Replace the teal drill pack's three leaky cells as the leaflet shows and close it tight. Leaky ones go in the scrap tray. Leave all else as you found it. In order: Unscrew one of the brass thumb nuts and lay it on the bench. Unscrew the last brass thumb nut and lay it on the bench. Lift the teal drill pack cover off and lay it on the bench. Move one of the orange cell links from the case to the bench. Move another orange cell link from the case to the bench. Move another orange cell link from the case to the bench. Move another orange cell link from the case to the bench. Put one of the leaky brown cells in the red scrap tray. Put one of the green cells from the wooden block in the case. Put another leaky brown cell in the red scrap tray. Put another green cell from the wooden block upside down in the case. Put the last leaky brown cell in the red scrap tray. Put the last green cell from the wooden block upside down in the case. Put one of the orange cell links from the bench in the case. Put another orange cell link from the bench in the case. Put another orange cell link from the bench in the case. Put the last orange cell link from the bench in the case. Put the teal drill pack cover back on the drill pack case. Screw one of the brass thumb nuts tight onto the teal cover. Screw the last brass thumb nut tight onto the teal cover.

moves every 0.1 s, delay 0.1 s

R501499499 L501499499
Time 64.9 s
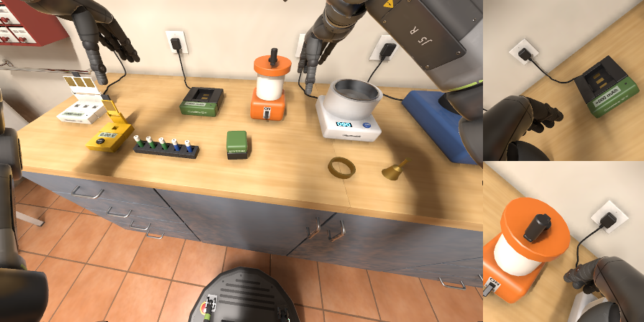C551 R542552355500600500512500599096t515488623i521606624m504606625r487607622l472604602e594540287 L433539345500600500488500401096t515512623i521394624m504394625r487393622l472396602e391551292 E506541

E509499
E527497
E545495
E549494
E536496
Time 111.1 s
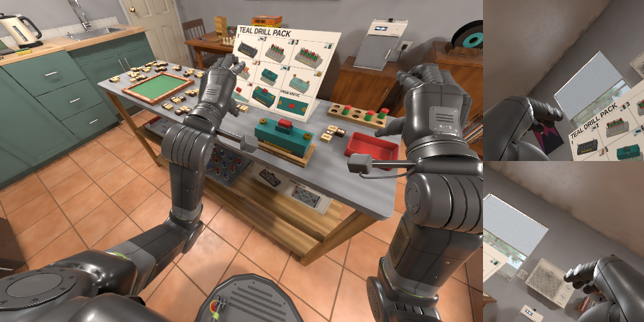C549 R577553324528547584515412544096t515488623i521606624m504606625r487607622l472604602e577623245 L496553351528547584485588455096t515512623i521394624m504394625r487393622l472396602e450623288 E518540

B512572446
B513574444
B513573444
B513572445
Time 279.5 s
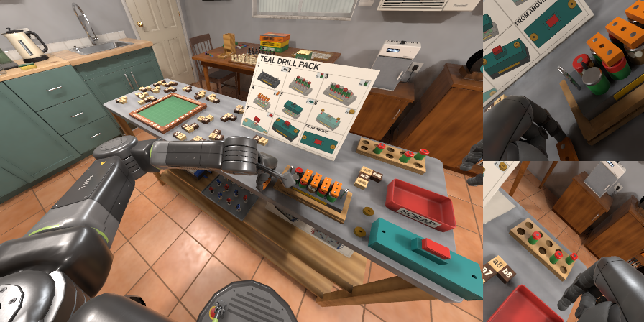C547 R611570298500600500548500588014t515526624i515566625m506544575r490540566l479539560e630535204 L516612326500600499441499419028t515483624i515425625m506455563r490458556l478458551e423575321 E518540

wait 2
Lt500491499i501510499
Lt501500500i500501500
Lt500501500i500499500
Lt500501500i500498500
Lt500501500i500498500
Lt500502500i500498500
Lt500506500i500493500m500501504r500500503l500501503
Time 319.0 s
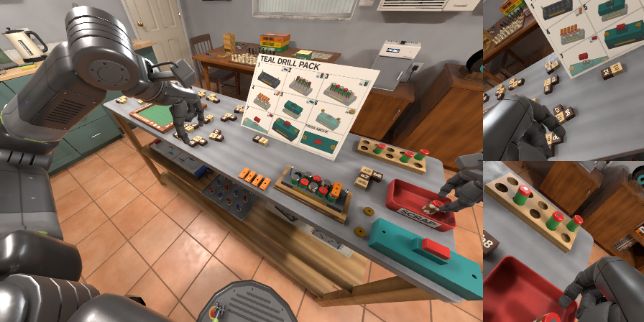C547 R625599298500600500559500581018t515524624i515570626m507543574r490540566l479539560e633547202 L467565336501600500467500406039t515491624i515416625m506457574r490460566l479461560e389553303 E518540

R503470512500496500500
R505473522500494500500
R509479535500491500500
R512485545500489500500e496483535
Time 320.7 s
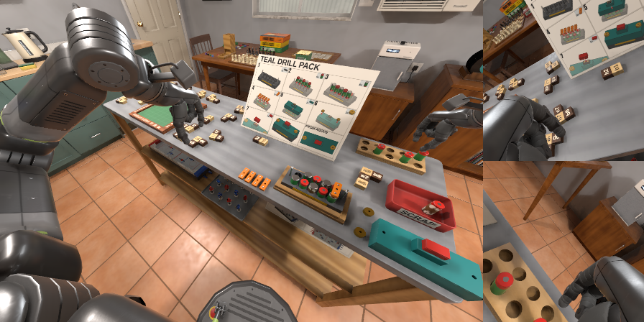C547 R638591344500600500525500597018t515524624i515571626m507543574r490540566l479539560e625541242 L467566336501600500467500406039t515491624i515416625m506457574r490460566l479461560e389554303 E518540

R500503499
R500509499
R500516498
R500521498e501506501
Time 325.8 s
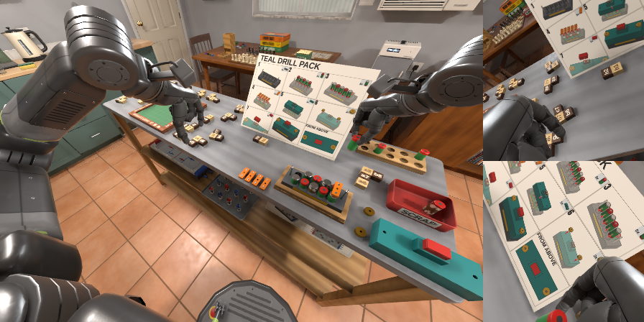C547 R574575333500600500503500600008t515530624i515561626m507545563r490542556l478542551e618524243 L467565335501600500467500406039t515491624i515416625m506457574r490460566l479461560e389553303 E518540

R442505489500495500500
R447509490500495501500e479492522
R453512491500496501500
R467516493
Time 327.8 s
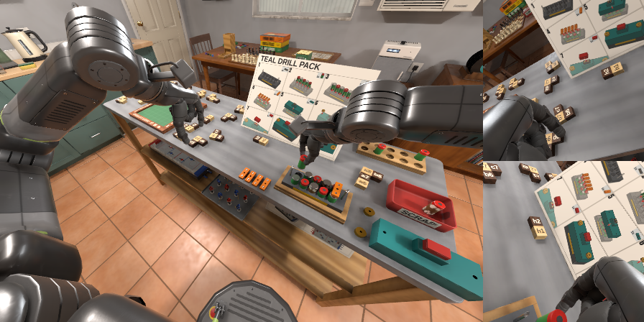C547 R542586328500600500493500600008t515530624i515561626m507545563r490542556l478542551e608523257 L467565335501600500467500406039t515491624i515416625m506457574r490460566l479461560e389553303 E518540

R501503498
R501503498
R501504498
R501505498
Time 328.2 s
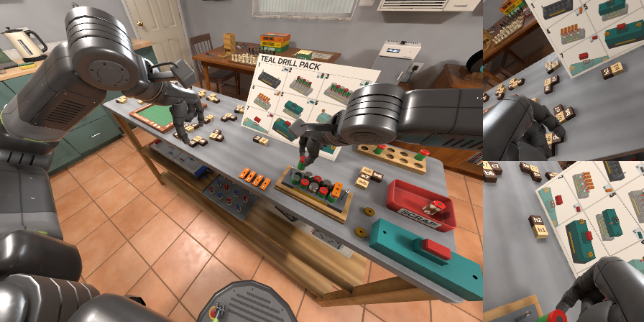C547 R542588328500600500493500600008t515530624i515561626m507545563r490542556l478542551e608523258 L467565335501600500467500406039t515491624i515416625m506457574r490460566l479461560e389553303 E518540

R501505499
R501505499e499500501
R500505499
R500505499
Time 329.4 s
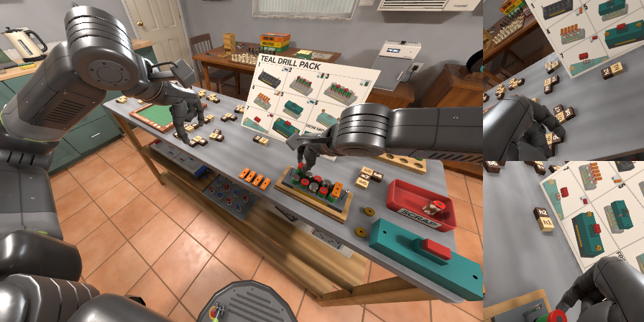C547 R542595328500600500493500600008t515530624i515561626m507545563r490542556l478542551e608526259 L467565335501600500467500406039t515491624i515416625m506457574r490460566l479461560e389553303 E518540

R501504499
R501503499
R501503498
R500503498
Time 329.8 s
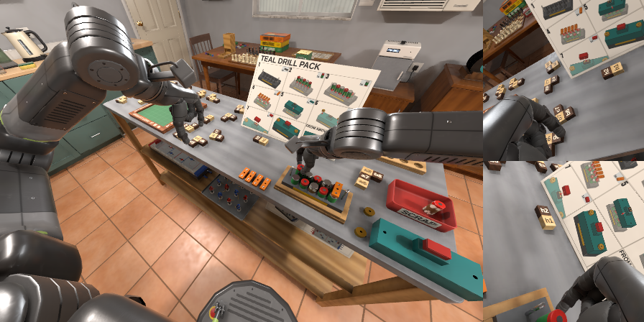C547 R542597328500600500493500600008t515530624i515561626m507545563r490542556l478542551e608527260 L467565335501600500467500406039t515491624i515416625m506457574r490460566l479461560e389553303 E518540

R500504498
R501504499
R501504499
R501503499
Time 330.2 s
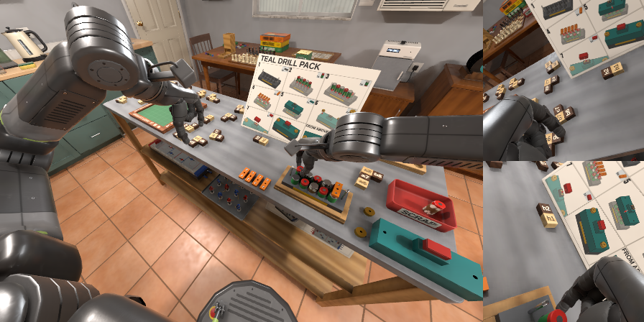C547 R542598328500600500493500600008t515530624i515561626m507545563r490542556l478542551e608528260 L467565335501600500467500406039t515491624i515416625m506457574r490460566l479461560e389553303 E518540

R500503499
R500503499
R501504499
R501503499
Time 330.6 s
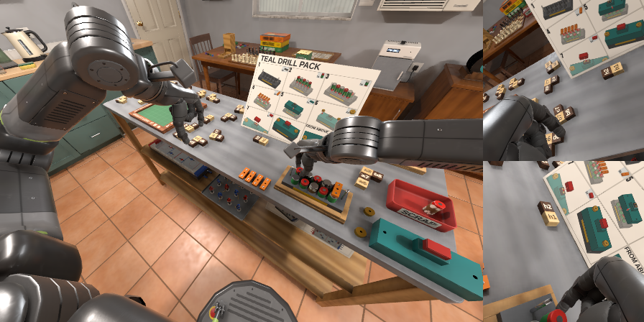C547 R542600328500600500493500600008t515530624i515561626m507545563r490542556l478542551e608529261 L467565335501600500467500406039t515491624i515416625m506457574r490460566l479461560e389553303 E518540

R501502499
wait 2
Rt501509498i502491498
Rt500500501i500499500
Rt500499500i500501500
Rt500499500i499501500
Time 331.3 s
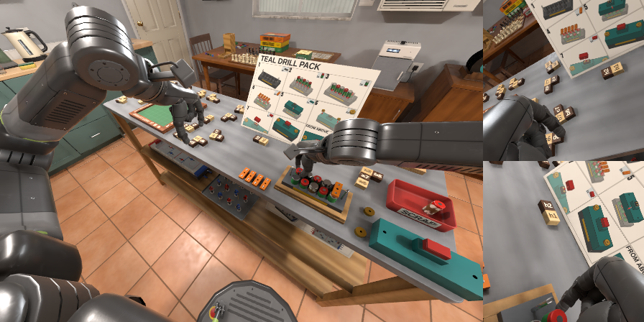C547 R542601328500600500493500600009t515529625i516562626m507545563r490542556l478542551e608530261 L467565336501600500467500406039t515491624i515416625m506457574r490460566l479461560e390553303 E518540

Rt500499499i499502499
Rt500498499i499503499
Rt500496499i500504499
Rt500497500i500504500m500500502r500499501l500499501
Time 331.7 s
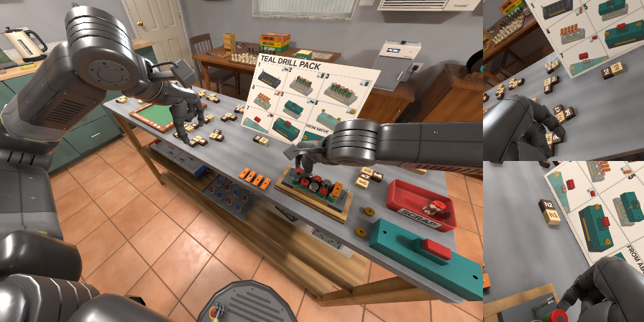C547 R542601328500600500493500600013t515527624i515564625m507545563r490542556l478542551e608530261 L467565335501600500467500406039t515491624i515416625m506457574r490460566l479461560e390553303 E518540

Rt500499500r500498502
R501498498m500499504r500499502
Rt500500501r500500502l501500501
Rl501500501
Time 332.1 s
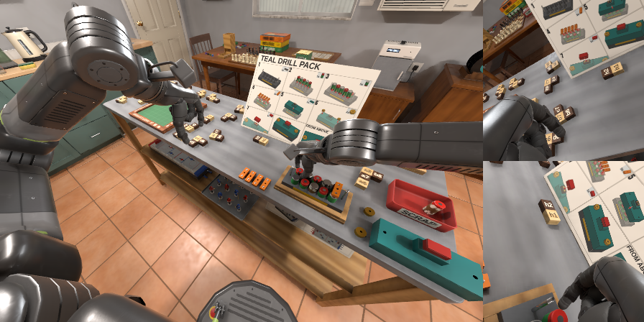C547 R543601328500600500493500600015t515526624i515568625m507544566r490540558l478541552e608530261 L467565335501600500467500406039t515491624i515416625m506457574r490460566l479461560e390553303 E518540

R500497499l500500501
Rr500500501l500499501e498496500
R500493499
R501487499
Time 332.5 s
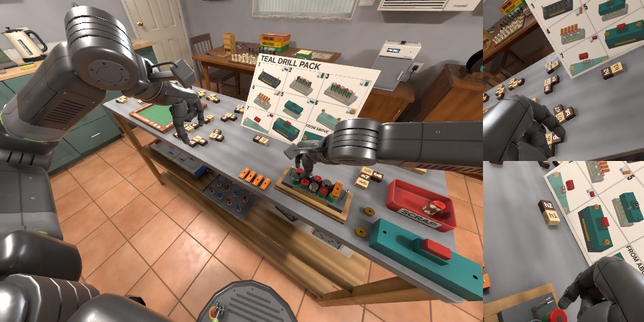C547 R542601328500600500493500600015t515526625i515568625m507544567r490541559l478541553e608529261 L467565335501600500467500406039t515491624i515416625m506457574r490460566l479461560e389553303 E518540

R501480499l501500501
R501476499i500499500m500500502r500500502l501500502
R501476499500502500500t500501500m499499504
R500479499500504500500m499498504r500500502
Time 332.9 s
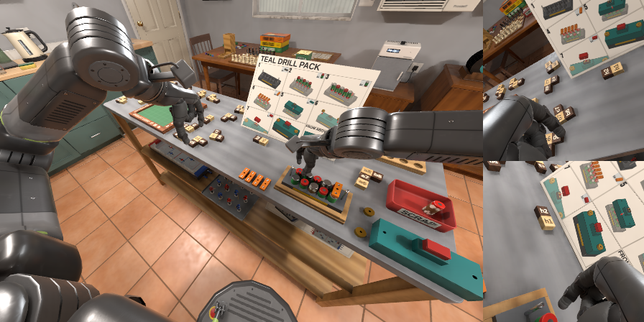C547 R543595328500600500493500600015t515526625i515568625m507544568r490541560l479540554e608526259 L467566336501600500467500406039t515491624i515416625m506457574r490460566l479461560e389553303 E518540

R501482498500510500500m500499503r500500502l500500502e493485498
R502484495500517500500m500500502r500500502
R503485492500525500500m500501502r500500502
R504488489500530500500r500500502l500500502
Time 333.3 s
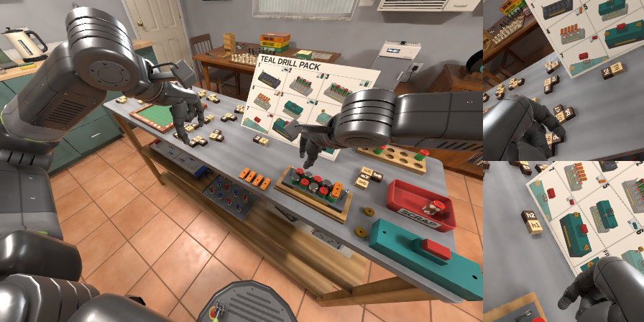C547 R543587327500600500509500600014t515527625i515568626m506542572r490541563l478540557e604520259 L467566336501600500467500406039t515491624i515416625m506457574r490460566l479461560e389553303 E518540

R505491487500534500500r500500502e479482506
R507494486500537500500m500501501e476482507
R507497485500537500500m500501501l500499501
R507499485500537499500m500501501
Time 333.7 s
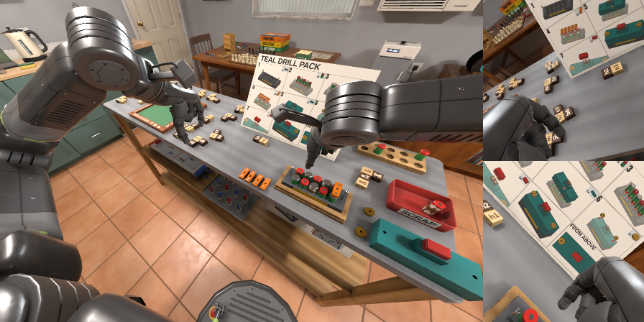C547 R544584323499600500546500589014t515527625i515568626m506543573r490541565l478540559e599514260 L467565335501600500467500406039t515491624i515416625m506457574r490460566l479461560e390553303 E518540

R507502485499537499500l501499501
R507504485499537499500e477494512
R507506486499534500500
R506507487500530500500
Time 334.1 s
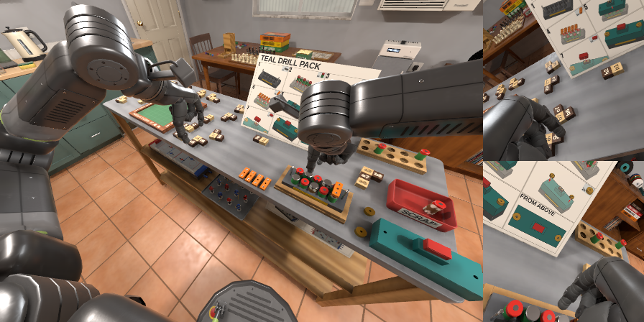C547 R547585318500600500582500558014t515526625i515568626m506544574r490541566l479539560e591512264 L467565335501600500467500406039t515491624i515416625m506457574r490460566l479461560e390553303 E518540

R505507489500524500500
R504507491500517500500
R503504494500510500500
hold
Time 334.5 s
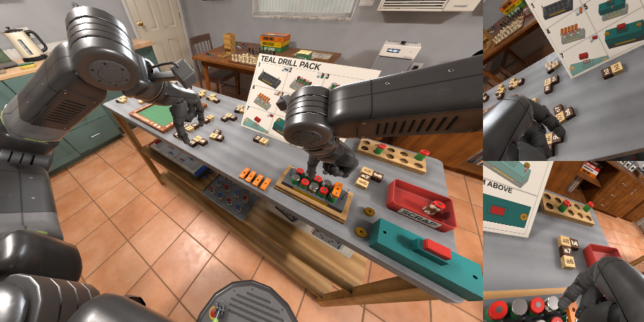C547 R549588314500600500596500528014t515526625i515568626m506544574r490541566l479539560e587512267 L467565335501600500467500406039t515491624i515416625m506457574r490460566l479461560e390553303 E518540

hold
hold
R500505499500500500500
R500511499
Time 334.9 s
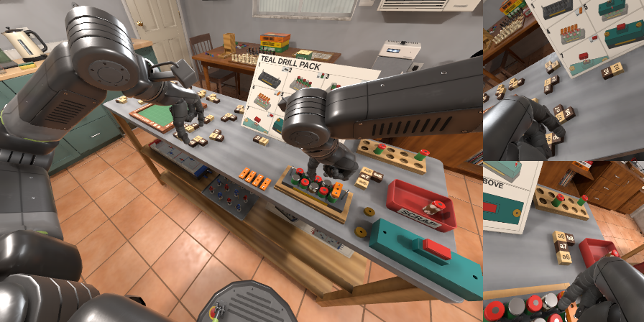C547 R549589314500600500597500524014t515526625i515568626m506544574r490541566l479539560e586513268 L467565335501600500467500406039t515491624i515416625m506457574r490460566l479461560e390553303 E518540

R501516499
R501516499500500500500
R501517499
R500516499
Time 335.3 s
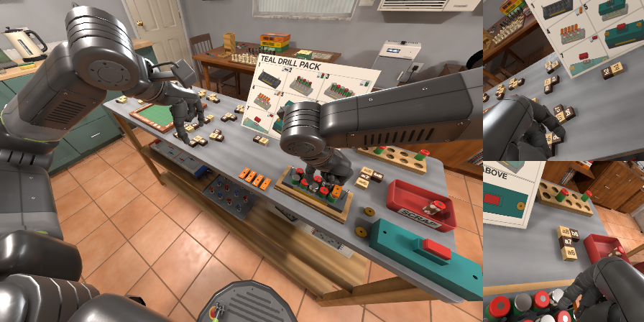C547 R549595314500600500597500524014t515526625i515568626m506544574r490541566l479539560e586516271 L467565335501600500467500406039t515491624i515416625m506457574r490460566l479461560e390553303 E518540

R500515499e497505505
R500512499
R501507499
hold
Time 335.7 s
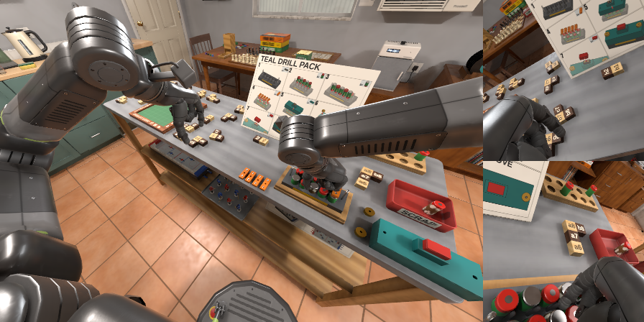C547 R549600314500600500597500524014t515526625i515568626m506544574r490541566l479539560e585518272 L467565335501600500467500406039t515491624i515416625m506457574r490460566l479461560e390553303 E518540

hold
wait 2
Rt500506500i500495500
hold
Rt500506500i500494500
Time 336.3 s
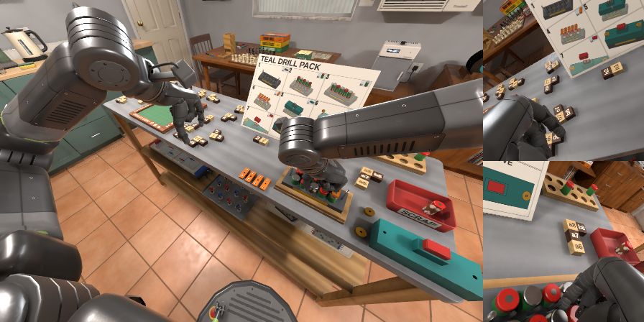C547 R549601314500600500597500524013t515528625i515567626m506544574r490541566l479539560e585518272 L467566335501600500467500406039t515491624i515416625m506457574r490460566l479461560e390553303 E518540

Rt500503499i500497499
Rt501509497i502491497m500500499r500500499l500500499
Rt501515495i502486495m500500497r500500497l500500497
Rt501517495i502484495l501500497
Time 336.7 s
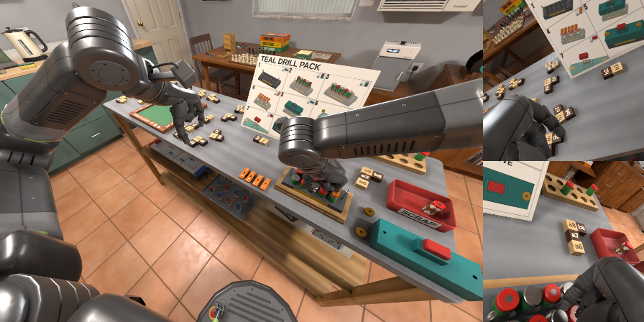C547 R549601314500600500597500524008t515531625i516563625m506544573r490541565l479539559e585518272 L467566335501600500467500406039t515491624i515416625m506457574r490460566l479461560e390553303 E518540

Rm500500497r500500497
Rm500500497r500500497l501501497
Rm500500497
Rm500500497r500500497l500500498
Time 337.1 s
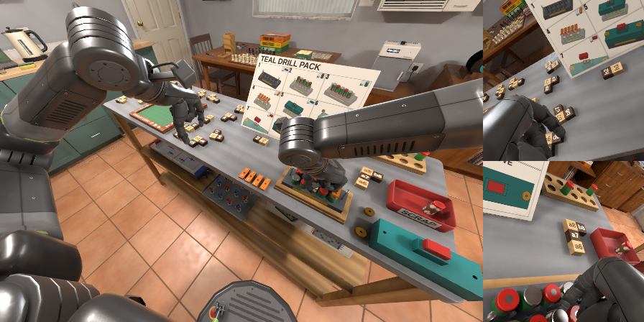C547 R549601314500600500597500524007t515531624i515563625m507544569r490540561l479540555e585518272 L467565335501600500467500406039t515491624i515416625m506457574r490460566l479461560e390553303 E518540

R500498499m500500497r500501497l500500498
R500492499
R500484499m500500497r500501498l500501498
R501477499
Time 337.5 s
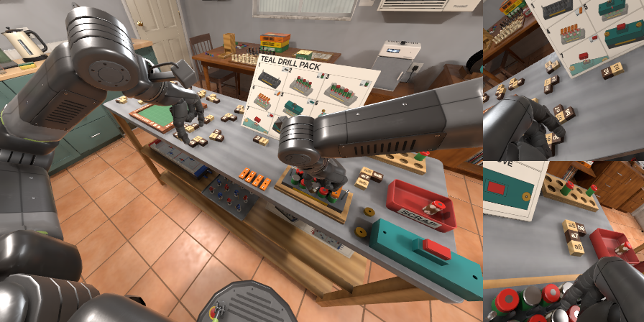C547 R549599314500600500597500524007t515532624i515563625m507544566r490541558l479540553e585518272 L467566335501600500467500406039t515491624i515416625m506457574r490460566l479461560e390553303 E518540

R501475498m500500497r500501498
R501474498
R501474499m500501499r499501499l500501499
R502473499500499500500
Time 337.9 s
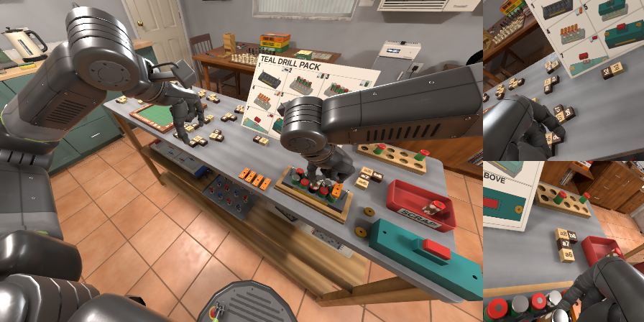C547 R549590314500600500597500524007t515532624i515563625m507544563r490542556l479541552e586514269 L467565335501600500467500406039t515491624i515416625m506457574r490460566l479461560e390553303 E518540

R505472498500498500500
R515473497500495500500e513487482
R527477495500493500500e523490476
R542483493500490500500e536495468
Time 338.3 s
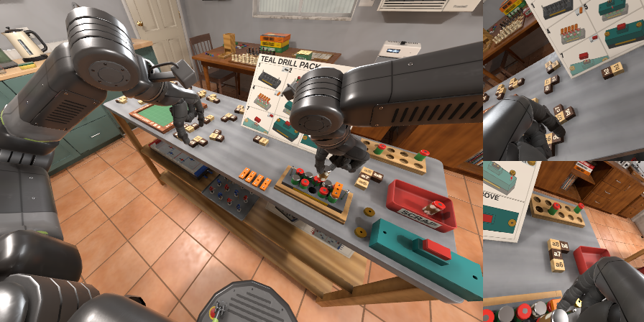C547 R554580313500600500596500529008t515532624i515563625m507545563r490542556l478541551e591509262 L468566336501600500467500406039t515491624i515416625m506457574r490460566l479461560e390553303 E518540

R552489491500487500500
R558495491500484500500
R560500490500483500500
R559504490500482500500e549522451
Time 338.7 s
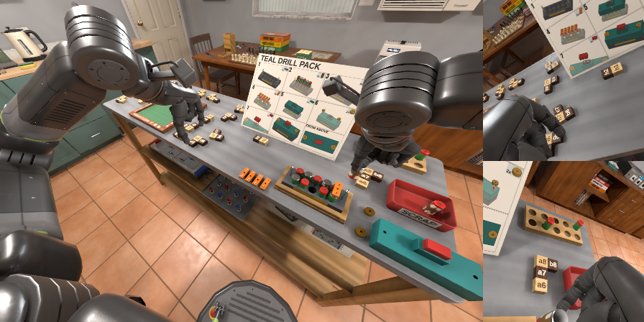C547 R571577310500600500590500544008t515532624i515563625m507545563r490542556l478541551e604510251 L467565335501600500467500406039t515491624i515416625m506457574r490460566l479461560e390553303 E518540

R559507490500482500500e545525448
R559510490500482500500e540530447
R558513490501482499500e535534447
R557516491501483499500e529537450
